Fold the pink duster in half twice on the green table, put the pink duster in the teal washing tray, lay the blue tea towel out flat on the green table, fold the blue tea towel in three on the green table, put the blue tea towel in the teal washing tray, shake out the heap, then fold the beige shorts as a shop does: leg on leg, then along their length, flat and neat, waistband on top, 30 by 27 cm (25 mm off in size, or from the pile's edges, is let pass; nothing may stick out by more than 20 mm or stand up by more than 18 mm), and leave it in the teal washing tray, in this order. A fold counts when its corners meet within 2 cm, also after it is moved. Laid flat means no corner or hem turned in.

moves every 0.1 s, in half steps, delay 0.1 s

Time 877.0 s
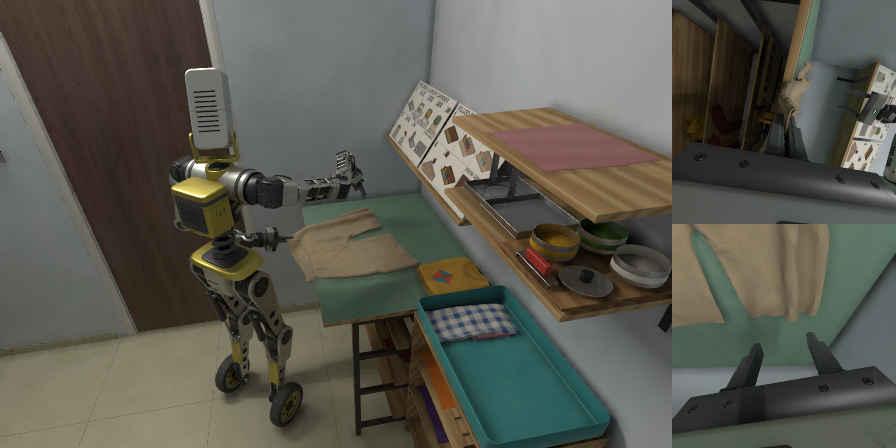C532 R520720665535592519451500587061e495669582 L436761633588524540524403505003e322719616

hold
hold
R501500497 L502500499
R504500494 L501500497 B501500503
R505500491500502500500 L502500495500502500500 B502500506
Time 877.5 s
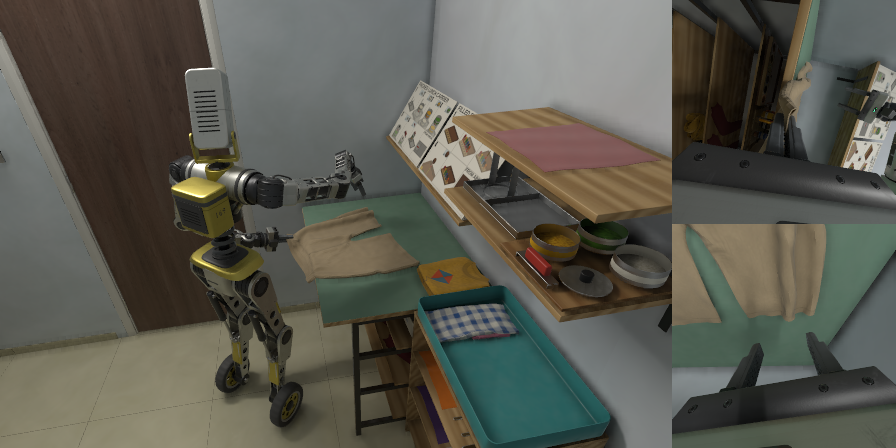C532 R520721666536591520451500587061e495669583 L436761633588524540524403505003e322719616

R503500488 L500500491 B503500509
R505500482500502500500 L502500490500502500500 B503500512
R509500476500504500500 L505500487500504500500 B504500515
R511500471500506500500 L508500483500506500500 B505500517
R516502467500506500500 L509500481500506500500 B505500519
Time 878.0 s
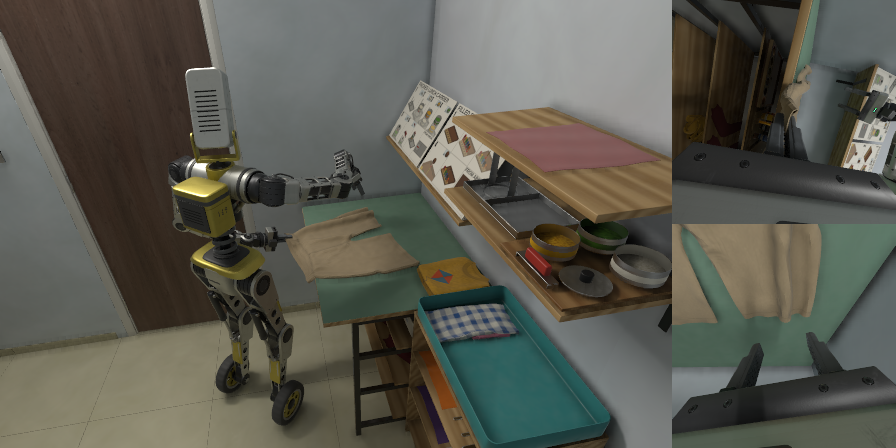C532 R519720668535591520449500586061e497670585 L435761634588524542524403505003e321719614

R520502461500506500500e525498463 L512500477500506500500 B505500520
R522498456500506500500e528496459 L514500477500506500500 B506500521
R525498452500508500500e527498458 L514500477500508500500 B507500522
R525502452498508501500 L516500476500508500500 B507500523
R525502452500508500500 L516500476500508500500 B506500522
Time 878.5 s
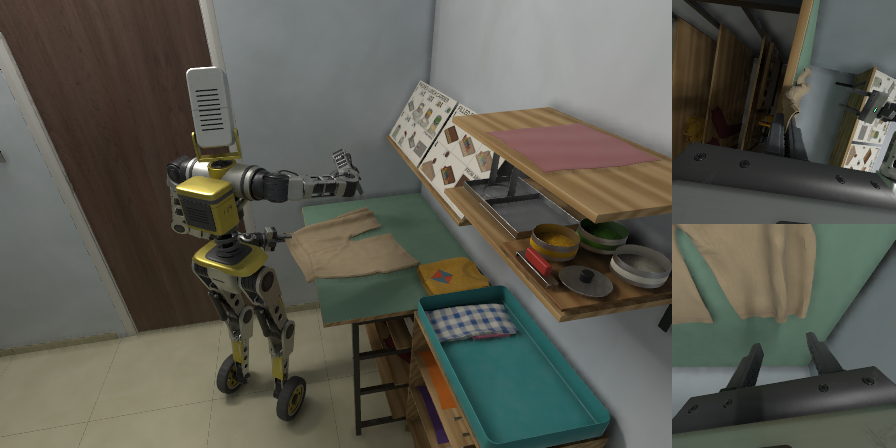C532 R517720670535591521448500586061e504670586 L434761634587524543524403506003e320719611

R526500449501510502500 L516500476500510500500 B505501521
R528498449501510502500 L516498478500510500500 B505501520
R528500453500508500500 L516498478500508500500 B505500519
R527502456500508500500 L516500478500506500500 B505500517
R526500458498508501500 L517500479500506500500 B504500514
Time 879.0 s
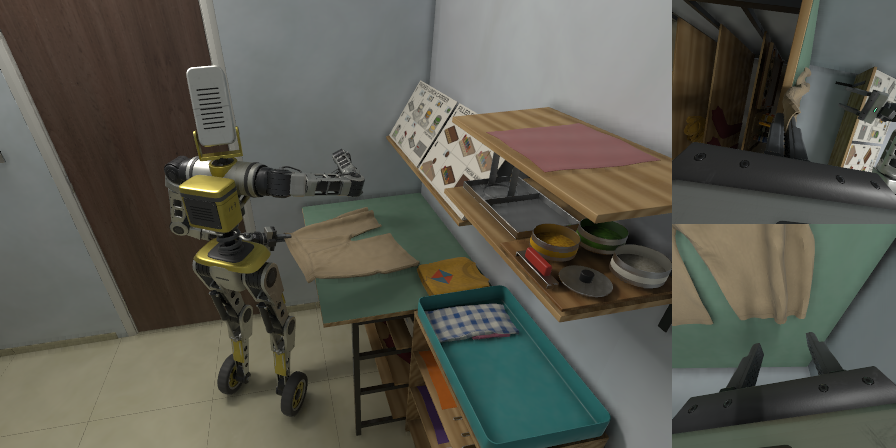C532 R517720670535591521448500586061e509670587 L434761634587524543524403506003e319720608

R522500464498506501500 L514500483500508500500 B504500511
R520500470500504500500 L512500488500506500500 B503500509
R516502478500504500500 L511500491500504500500 B502500506
R512500482500504500500 L508500492500504500500
R509500485500504500500 L506500493
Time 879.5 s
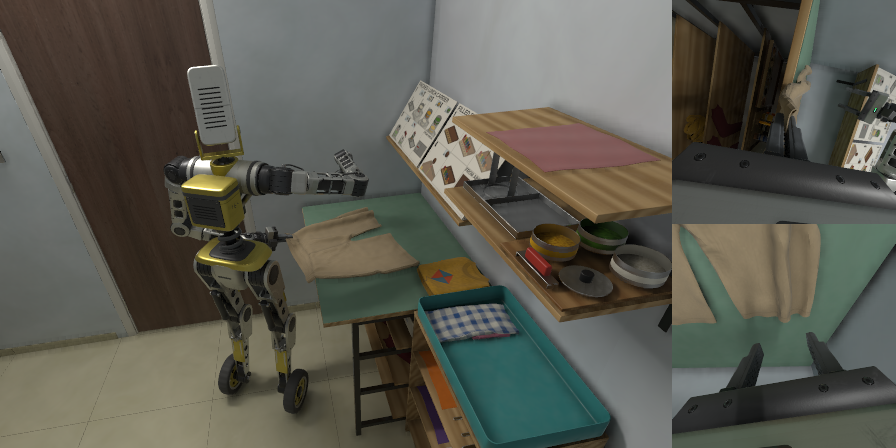C532 R519721668535591521450500586061e513670585 L435761634588524542524403505003e320721607

R509500490 L505500496500502500500
L503500497
R501500497 L502500499
hold
R502500499
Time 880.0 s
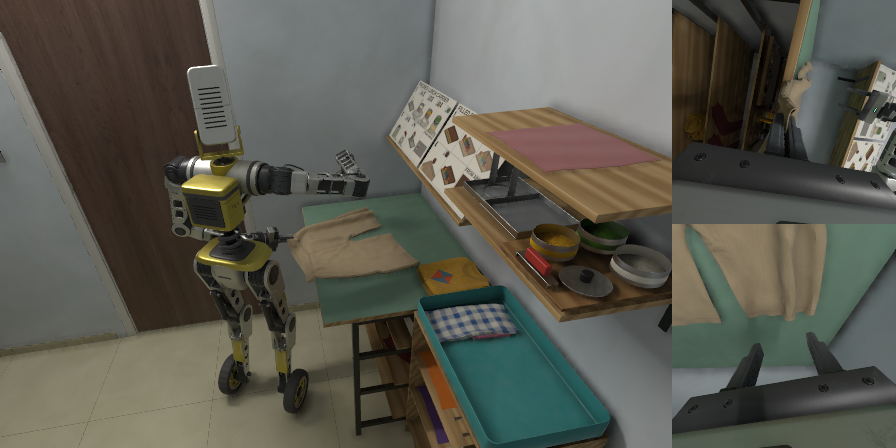C532 R521721665535591520451500587061e514669583 L436761633588524540525403505003e321721607

hold
hold
R500500500
R502500499
R503500497 L502500499 B500500502
R503500497 B499500504
